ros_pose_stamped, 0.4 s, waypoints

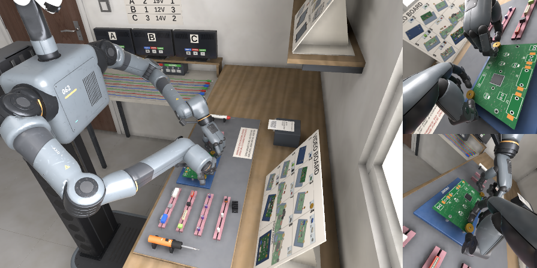R 517 40 842, 0 -1 -100, 0 100 -1, 12, tips 17 26 107, 26 66 109, 6 43 75, -13 40 66. L 519 186 843, 0 1 -100, -84 55 1, 13, tips 17 -26 107, 26 -66 109, 6 -43 74, -13 -40 66. Base. Camera 752 -691 1653, -24 75 -61, 96 26 -6
right_pose: {position: {x: 0.5172, y: 0.0399, z: 0.8423}, orientation: {x: 0.000, y: 1.000, z: -0.006, w: 0.002}}
right_gripper: {position: 0.0121}
right_thumb: {thumb_x: 0.0169, thumb_y: 0.0262, thumb_z: 0.1070}
right_index: {index_x: 0.0257, index_y: 0.0662, index_z: 0.1089}
right_middle: {middle_x: 0.0056, middle_y: 0.0435, middle_z: 0.0748}
right_ring: {ring_x: -0.0131, ring_y: 0.0402, ring_z: 0.0664}
left_pose: {position: {x: 0.5187, y: 0.1857, z: 0.8434}, orientation: {x: -0.475, y: 0.880, z: 0.004, w: 0.000}}
left_gripper: {position: 0.0129}
left_thumb: {thumb_x: 0.0171, thumb_y: -0.0256, thumb_z: 0.1072}
left_index: {index_x: 0.0257, index_y: -0.0664, index_z: 0.1090}
left_middle: {middle_x: 0.0056, middle_y: -0.0435, middle_z: 0.0743}
left_ring: {ring_x: -0.0131, ring_y: -0.0405, ring_z: 0.0665}
base: {forward: 0.0000, left: 0.0000, turn_left: 0.000}

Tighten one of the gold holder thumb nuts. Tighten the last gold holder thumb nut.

right_pose: {position: {x: 0.5135, y: 0.0433, z: 0.8435}, orientation: {x: -0.400, y: 0.917, z: -0.001, w: -0.004}}
right_thumb: {thumb_x: 0.0169, thumb_y: 0.0256, thumb_z: 0.1071}
right_index: {index_x: 0.0253, index_y: 0.0663, index_z: 0.1088}
right_middle: {middle_x: 0.0056, middle_y: 0.0436, middle_z: 0.0752}
right_ring: {ring_x: -0.0133, ring_y: 0.0402, ring_z: 0.0665}
left_pose: {position: {x: 0.5169, y: 0.1877, z: 0.8429}, orientation: {x: -0.784, y: 0.621, z: 0.002, w: 0.003}}
left_index: {index_x: 0.0253, index_y: -0.0665, index_z: 0.1089}
left_middle: {middle_x: 0.0056, middle_y: -0.0435, middle_z: 0.0739}
left_ring: {ring_x: -0.0132, ring_y: -0.0405, ring_z: 0.0667}
